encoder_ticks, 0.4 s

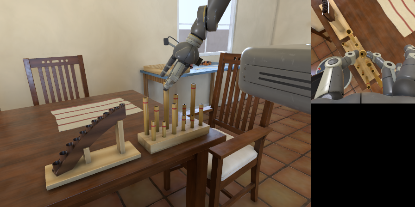R joints 25 34 32 124 37 21 -23, 547 155 233, 19 49 -85, 93 -37 0, 15, tips 0 -22 175, 30 116 164, 0 17 178, -30 116 164. Torso joints 866. Camera -145 426 402, 90 -28 -32, -31 -95 -3
2337,2440,2411,3462,2467,2283,1785,15,0,-22,175,30,116,164,0,17,178,-30,116,164,866

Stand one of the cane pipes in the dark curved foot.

2330,2309,2396,3461,2401,2426,1818,0,0,-8,170,30,103,172,0,-4,169,-30,103,172,866
